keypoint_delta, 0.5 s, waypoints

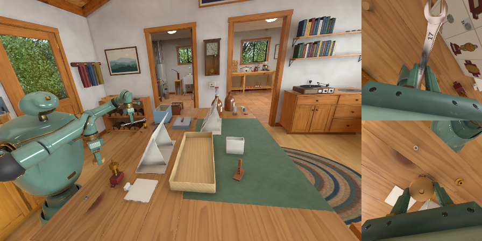R -468 439 666, -1 100 0, -63 -1 77, 56. L -415 400 1096, 0 100 0, 52 0 -85, 16. Base. Camera 630, -3 36 93, 100 8 0

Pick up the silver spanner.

R525506542500500504505501496 L500500500491499514508499486 B500500500
